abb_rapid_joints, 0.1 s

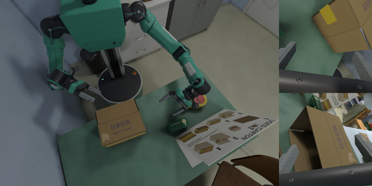R joints 25 26 -18 135 -124 72 -57, 513 -75 1037, 52 77 -37, 65 -8 75, 110. L joints 39 44 -17 89 -84 88 -11, 641 308 957, 17 -77 -62, -61 -58 55, 110. Torso joints 597. Base. Camera 831 119 1658, -41 6 -91, 21 98 -3
T_ROB_R: MoveAbsJ [25.1,26.0,-17.8,134.7,-123.5,72.2,-56.7], vmax, fine, tool0;
T_ROB_R: g_MoveTo 109.9;
T_ROB_L: MoveAbsJ [38.7,43.8,-16.6,88.7,-83.9,88.4,-11.0], vmax, fine, tool0;
T_ROB_L: g_MoveTo 110.0;
Set_torso [596.9];
Set_base [0.0,0.0,0.0];

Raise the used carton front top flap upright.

T_ROB_R: MoveAbsJ [20.2,25.7,-20.0,134.9,-130.6,64.2,-64.3], vmax, fine, tool0;
T_ROB_R: g_MoveTo 110.0;
Set_base [0.1,0.1,0.0];
